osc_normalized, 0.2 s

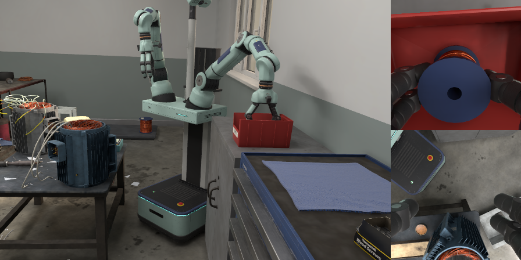R 450 129 1163, -8 11 -99, 81 58 0, 95, tips 0 -60 177, 15 58 178, -15 58 178. L 370 797 975, 0 0 -100, 71 -70 0, 55, tips 0 40 176, 15 -37 178, -15 -38 178. Camera 1641 1476 1326, -74 -62 -26, -65 76 4

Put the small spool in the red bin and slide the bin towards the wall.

[0.000, 0.000, 0.000, 0.000, 0.000, 0.000, -0.25, 0.000, 0.000, 0.000, 0.000, 0.000, 0.000, 0.000, 0.000, 0.000, -0.001, 0.000, -0.045, 0.000, 0.000, 0.000, 0.47, 0.000, 0.000, 0.000, 0.000, 0.000, 0.000, 0.000, 0.000, 0.000]
